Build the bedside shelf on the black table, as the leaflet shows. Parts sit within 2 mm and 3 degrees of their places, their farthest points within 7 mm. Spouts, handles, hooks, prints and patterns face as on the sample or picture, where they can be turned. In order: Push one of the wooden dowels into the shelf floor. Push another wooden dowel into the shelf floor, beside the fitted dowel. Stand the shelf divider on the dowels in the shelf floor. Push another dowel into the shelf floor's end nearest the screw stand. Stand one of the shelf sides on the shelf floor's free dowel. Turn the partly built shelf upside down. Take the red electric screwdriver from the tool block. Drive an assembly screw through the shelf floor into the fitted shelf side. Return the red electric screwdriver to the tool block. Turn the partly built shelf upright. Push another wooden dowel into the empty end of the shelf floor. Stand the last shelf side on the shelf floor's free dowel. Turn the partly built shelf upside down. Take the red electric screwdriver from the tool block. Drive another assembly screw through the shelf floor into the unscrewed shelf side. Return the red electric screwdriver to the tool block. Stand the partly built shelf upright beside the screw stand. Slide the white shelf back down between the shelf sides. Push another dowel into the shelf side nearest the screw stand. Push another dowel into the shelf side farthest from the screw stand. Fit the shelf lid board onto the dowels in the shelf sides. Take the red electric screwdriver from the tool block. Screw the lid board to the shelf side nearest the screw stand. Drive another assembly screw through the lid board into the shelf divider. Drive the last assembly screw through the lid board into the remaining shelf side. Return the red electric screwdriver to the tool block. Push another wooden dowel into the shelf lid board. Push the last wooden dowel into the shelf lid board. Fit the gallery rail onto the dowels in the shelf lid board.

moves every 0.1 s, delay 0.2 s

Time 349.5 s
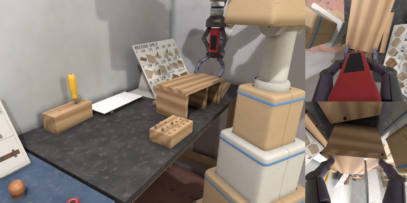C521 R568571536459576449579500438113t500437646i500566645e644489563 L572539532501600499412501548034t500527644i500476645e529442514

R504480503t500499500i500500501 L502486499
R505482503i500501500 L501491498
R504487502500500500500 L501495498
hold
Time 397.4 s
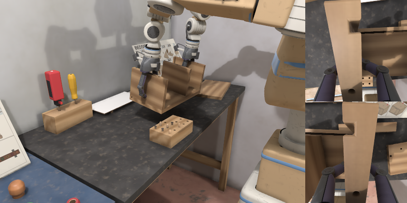C521 R537573516488599510562499579009t500487644i500512645e597488513 L494573461488599510562500579008t500511645i500486645e511489403

B501503502
B501504502
B502505503
B502505503
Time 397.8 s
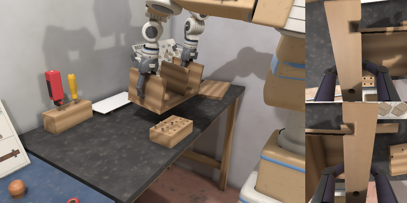C521 R536573515488599510561499579009t500487644i500512645e596488512 L493573459488599510561500579008t500511645i500486645e510489401

B501504503
B501504502
B502505503
B502505503
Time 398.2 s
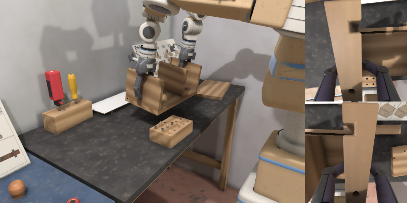C521 R533573513488599510561499579009t500487644i500512645e593488510 L490574457488599510561500579008t500511645i500486645e508489399

B502505503
B502506503
B502506503
B502505503
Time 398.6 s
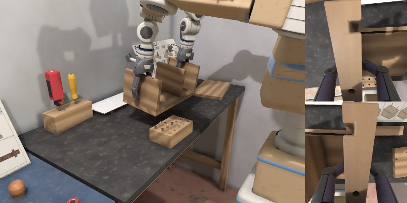C521 R530573512488599510560499580009t500487644i500512645e590488509 L488573455488599509560500580008t500511645i500486645e506489397

B502505503
B501505503
B501506503
B502506503
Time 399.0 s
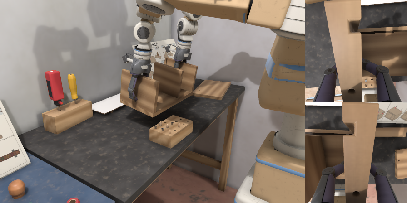C521 R527573509488599510559499580009t500487644i500512645e587488507 L485573452488599509559500581008t500511645i500486645e504489395

B502505503
B502505503
B502505503
B502505503
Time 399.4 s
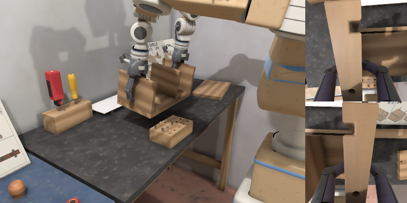C521 R524573507488599510559499581009t500487644i500512645e584488506 L483573450488599509559500581008t500511645i500486645e502489393

B501504503
B501504502
B501504502
B501504502
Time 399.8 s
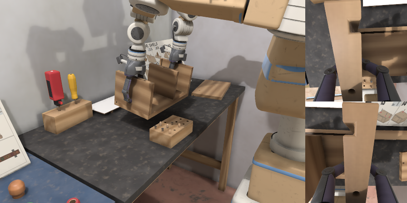C521 R522573505488599509558499581009t500487644i500512645e582488504 L481573448488599509558500582008t500511645i500486645e501489391

B501504503
B501503502
B501503502
B501503501
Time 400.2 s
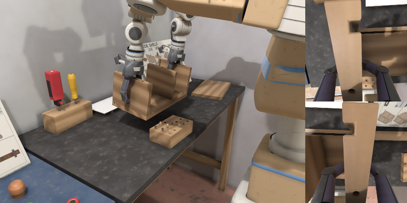C521 R520573504487599509557500582009t500487644i500512645e580488503 L480573446488599509557500582008t500511645i500486645e500489389

B501502501
B501502501
hold
B501502501
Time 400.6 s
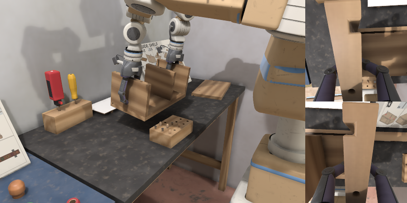C521 R518573503487599509557499582009t500487644i500512645e579488502 L478573445488599509557500582008t500511645i500486645e499489388

Lt500464475i500551456
hold
hold
B501504503
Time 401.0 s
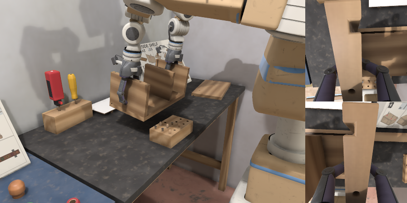C521 R518573502487599509557499582009t500487644i500512645e578488502 L478573444488599509557500582008t500511645i500486645e498489387

B503511507
B504514508
hold
hold
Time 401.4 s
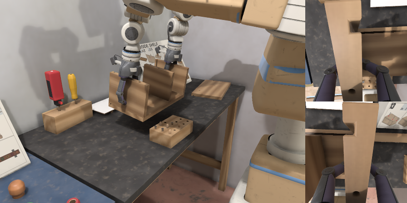C521 R515573500487599509556500583009t500487644i500512645e574488499 L476573441487599509556500583008t500511645i500486645e496489383

hold
hold
hold
hold
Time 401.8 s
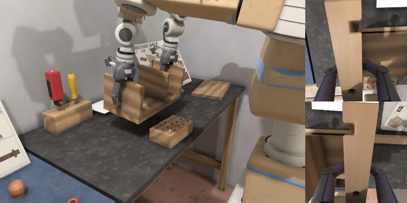C521 R513573499487599509556500583009t500487644i500512645e573488499 L474573440487599509556500583008t500511645i500486645e496489383

R501497498
hold
hold
R503499501 L502499500
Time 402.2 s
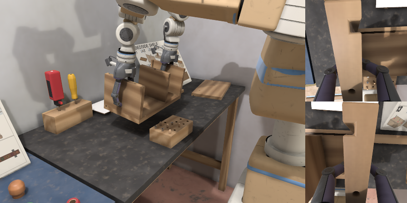C521 R513573498487599509556499583009t500487644i500512645e573488499 L474573439487599509555500583008t500511645i500486645e495489383

R503502502 L502502501
R503507503 L503507503
R504512504 L503512504
R504518505 L504518504
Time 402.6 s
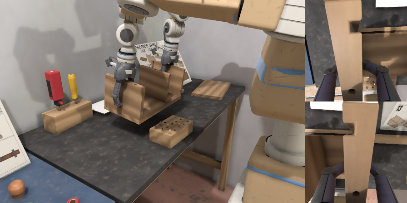C521 R513575499487599509556499583009t500487644i500512645e573489499 L474575440488599509555500583008t500511645i500486645e496490384

R503522504 L504523503
R503523502 L503523500
R502520499 L501520499
R502515499 L501515498
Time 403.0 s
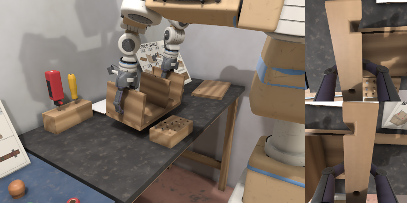C521 R514586501487599509556500583009t500487644i500512645e573496500 L475586442488599509556500583008t500511645i500486645e498497387

R502511499 L501512498
R501508500 L501509499
R500507501 L500507500
R500505501 L499505500
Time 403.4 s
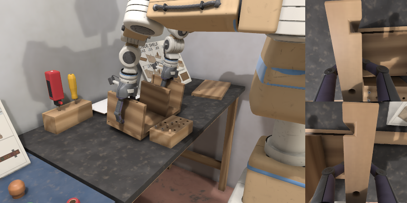C521 R514592501487599509556499583009t500487644i500512645e572500499 L475592442488599509555500583008t500511645i500486645e498501388

R500503500 L499503500
R500501500 L500502499
R501499500 L501500499
hold
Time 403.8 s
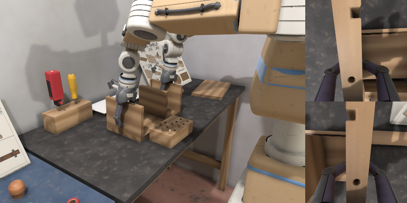C521 R513595502488599509556499583009t500487644i500512645e571502497 L474595443488599508555500583008t500511645i500486645e500503390

hold
hold
R501497499 L501499498
hold
R502498499
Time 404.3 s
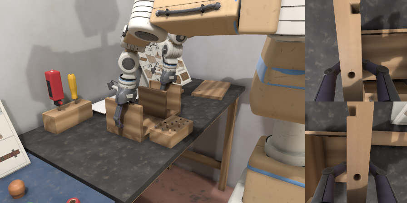C521 R513596502488599509556500583009t500487644i500512645e571503497 L474596443488599508555500583008t500511645i500486645e500504390

R502500500t500529482i500458470 L502501499t500471483i500542470
Rt500511495i500483493 L502501499500500500500t500489496i500517493
R502498499t500499500i500501500 L502499499t500501500i500499500
R502495499t500497500i500503500 L502496498t500503500i500497500
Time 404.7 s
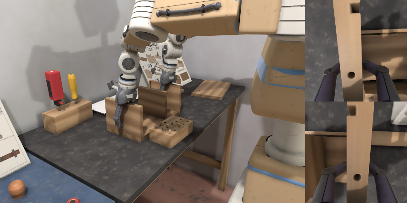C521 R513596502487599509556500583009t500486645i500512645e571503497 L474596443488599508555500583009t500512645i500486645e500504391

R503489498t500496500i500504500 L503490498t500505500i500496500
R505478497t500489500i500511500 L504479496t500512500i500491500
R507468496t500490501i500512500 L506469495501500501500t500512501i500491501
R508459495501500501500t500494501i500508501 L507459494t500508501i500494501
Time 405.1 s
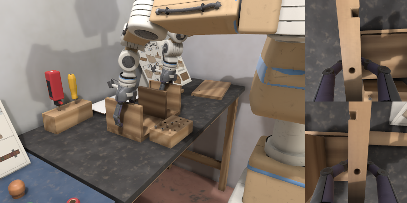C521 R513592502487599509556500583020t500481645i500517646e572500498 L474592443488599508555500583020t500518645i500481646e499501389

R508455495 L508455494
R507452496 L507452495500500501500
R506456497500500500500t500493500i500506500e505470498 L505456496e503468497
R504462497t500481500i500518500e504473496 L503462496e506470499
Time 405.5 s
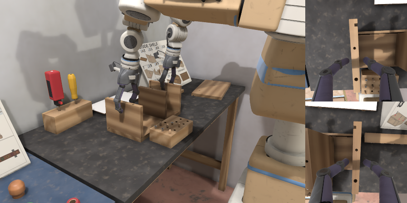C521 R515574500486598510555500583035t500474646i500525647e576488503 L477574441486598510556500583034t500526646i500475647e496489384

R503470498t500471500i500530500 L502471497e507475500
R502482498t500464500i500537500 L502483498
R501491499t500468500i500534499 L501491499
L501496499
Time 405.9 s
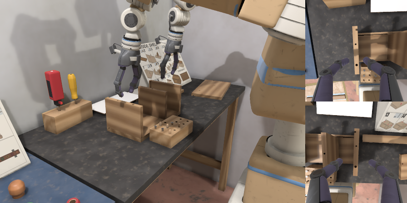C521 R516562499485598510555500583102t500440647i500558648e578479502 L477562440486599509555500583034t500526646i500475647e498478382

hold
hold
hold
hold
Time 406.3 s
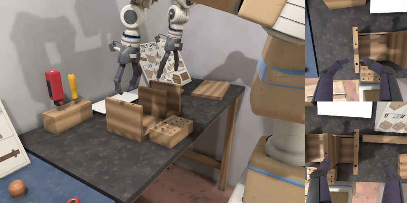C521 R516561499486598510555500583126t500425646i500574646e578479502 L477561440486599509555500583034t500526646i500475647e498478382

B501501506
B503502516
L501499499 B505503528
B507504539
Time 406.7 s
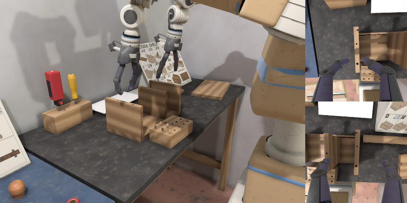C521 R514561498485598510554500584126t500425646i500574646e575479501 L476561438485599509554500584034t500526646i500475647e498478380

B509506549
B511508558
B513509566
B513509572
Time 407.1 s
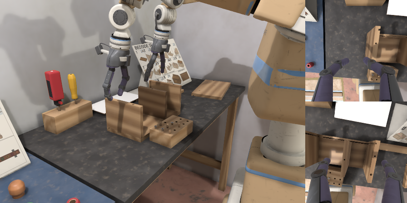C521 R496561485484598507542500591126t500425646i500574646e556479497 L467561420484599507542500591034t500526646i500475647e497478366

R502498499 B514510578
B515510581
B515510581
B514510580
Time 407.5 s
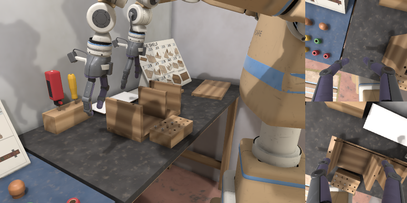C521 R473561459483598504521500598126t500425646i500574646e529479484 L459561390483599504521500598034t500526646i500475647e499478344

B514510577
B514510574
B513509568
B510507558
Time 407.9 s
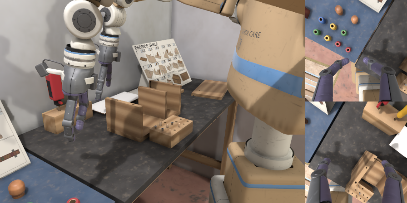C521 R455561428483598500498500600126t500425646i500574646e504478465 L457561357483599500498500600034t500526646i500475647e507478322

B509506551
B507505540
B505504528
B503502517
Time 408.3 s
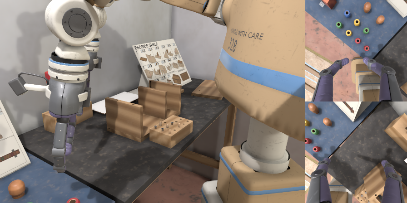C521 R448561406483598498483499599126t500425646i500574646e491478450 L461561336483599497483500599034t500526646i500475647e515478308

hold
hold
hold
hold
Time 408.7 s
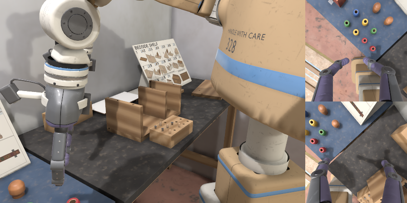C521 R447561401483598497480499598126t500425646i500574646e488478447 L462561332483599497480500598034t500526646i500475647e517478306

hold
R504498506499504500500
R507498515499510499500e500495512
R510497527498517498500e500493524
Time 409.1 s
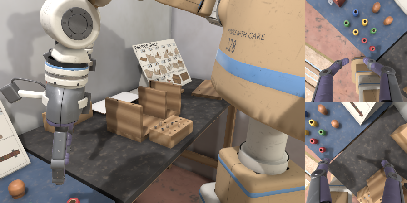C521 R447561402483598497482500598126t500425646i500574646e488478448 L462562332483599497480500598034t500526646i500475647e517478306

R514497537497524498500e500494534
R517497547496531497500e502495545
R519498554495536496500e506494550
R517501556495536496500e510495549
